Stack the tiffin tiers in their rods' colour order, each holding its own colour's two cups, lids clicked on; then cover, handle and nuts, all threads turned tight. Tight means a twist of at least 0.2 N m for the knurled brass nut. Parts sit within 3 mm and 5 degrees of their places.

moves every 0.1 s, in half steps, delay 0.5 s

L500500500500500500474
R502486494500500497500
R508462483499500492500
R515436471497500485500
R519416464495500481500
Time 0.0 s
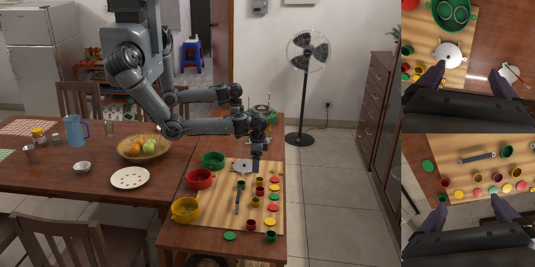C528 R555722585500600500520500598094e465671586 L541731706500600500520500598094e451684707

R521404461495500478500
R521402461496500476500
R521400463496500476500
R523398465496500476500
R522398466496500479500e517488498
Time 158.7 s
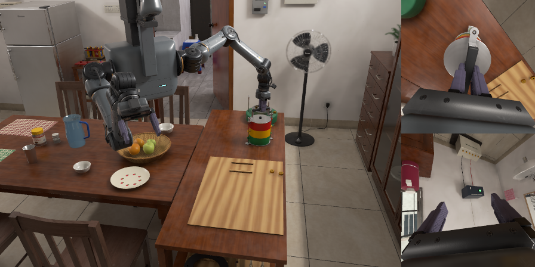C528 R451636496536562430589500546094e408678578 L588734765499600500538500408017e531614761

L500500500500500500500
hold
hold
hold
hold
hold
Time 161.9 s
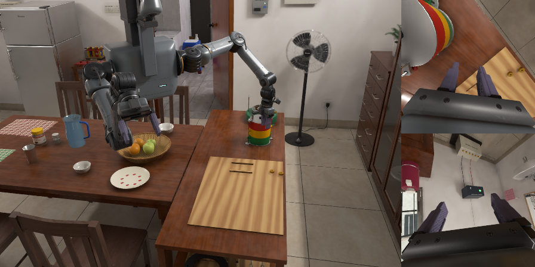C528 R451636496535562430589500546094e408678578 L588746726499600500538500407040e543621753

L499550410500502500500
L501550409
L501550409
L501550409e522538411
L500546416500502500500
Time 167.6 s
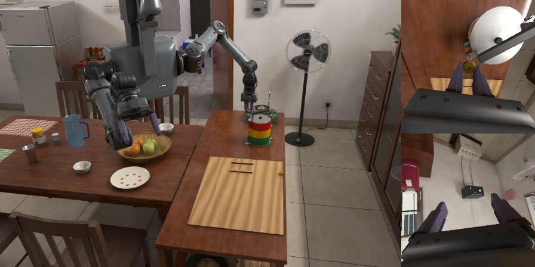C528 R451636496536562430589500546094e408678578 L566733754501600500595499468023e516609769

L500514500
L500512500500504500500e502512501
L499506502500522500500
L497506500500546500500
L495506503500580500500
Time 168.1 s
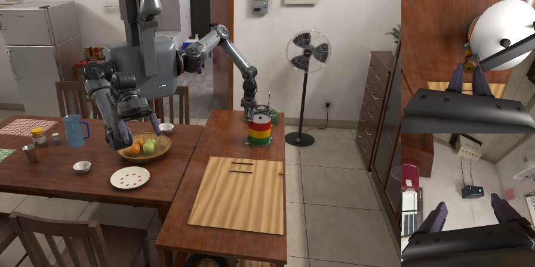C528 R451636496536562430589500546094e408678578 L566743754500600500595500468023e521614768

L493506505500606500500e525480481
L495506506500616500500
L497506508500618500500
L498506509500614500500
L501506508500606500500e530488475
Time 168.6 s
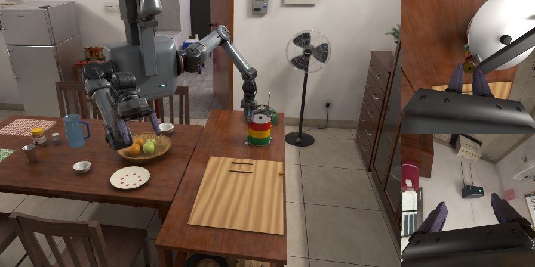C528 R451636496536562430589500546094e408678578 L565745754500600500588500452023e522614767

L502506507500588500500
L502506504500564500500
L502506501500536500500
hold
hold
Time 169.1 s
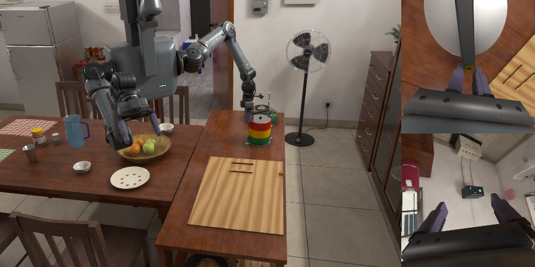C528 R451636496536562430589500546094e408678578 L564745756500600499504499400023e530607760

L501508498500494500510
L500510497500482500508
L499510494500450500500
L499510492500416500500e480522522
L500506490500394500500e468524531
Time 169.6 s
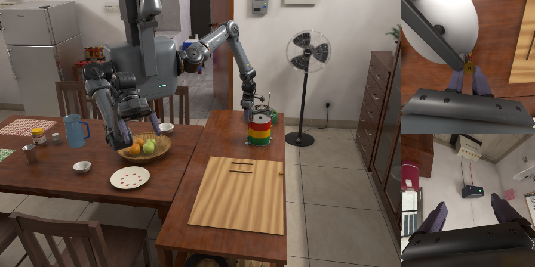C528 R451636496536562430589500546094e408678577 L564745757500600500456500410023e534605757

L502500491500386500500e466522530
L503498492500384500500e469526526
L503500492502384501500e471526523
L505500494500390500500e478528518
L508500496500404500469e479526517
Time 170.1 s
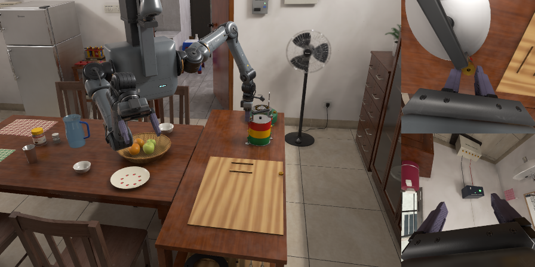C528 R451636496536562430589500546094e408678578 L564746756500600499491499400031e531608759

L504500498500448500500
L500500500500498500500
L496500502500548500500
L495500503500586500500
L495500506500606500500e526474480
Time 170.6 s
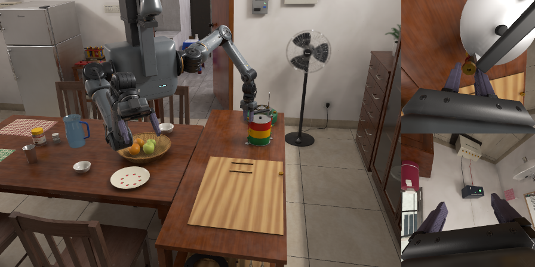C528 R451636496536562430589500546094e408678578 L565746754501600500583499444031e523615767

L497500508500614500500e523476480
L498500509500616500500e530476475
L500500510500616500500e532476472
L503500510500610500500e534482470
L504500508500596500510e527486475
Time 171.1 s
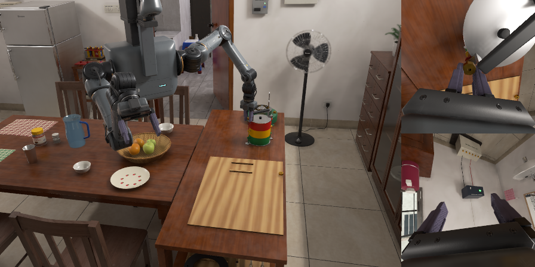C528 R451636496536562430589500546094e408678578 L565746754500600500576499435023e524613766

L503500502500552500508
L501500498500502500500
L501500496500452500500
L499500492500416500500
L499500492500394500500e468518528
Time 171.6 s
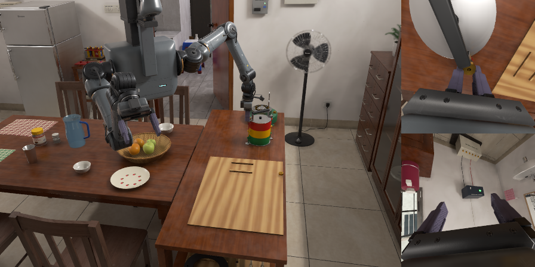C528 R451636496535562430589500546094e408678578 L564746757500600499480499402023e532607759

L501500493500386500500
L502500491500384500500e469526526
L505500491502384501500e469530526
L506500492502390501500
L508500496500404500469
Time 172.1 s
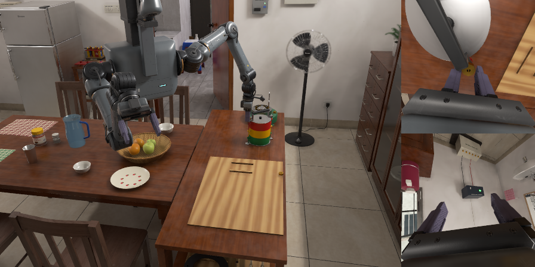C528 R451636496536562430589500546094e408678578 L564746756500600499490499400031e532608759

L504500498500446500500
L500500500500498500500
L496500502500548500500
L495500503500584500500e520478485
L495500506500606500500
